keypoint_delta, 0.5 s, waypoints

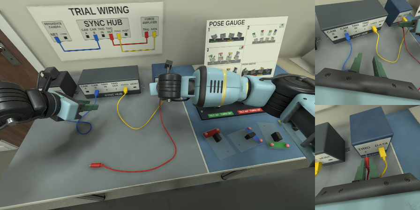R 17 401 425, -9 71 70, 99 0 14, 12. L -243 347 287, 32 73 60, 89 0 -46, 32. Base. Head -8 50. Camera 460, 0 77 64, 100 0 0

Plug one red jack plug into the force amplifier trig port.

R499500509511499503488500499 L500500500
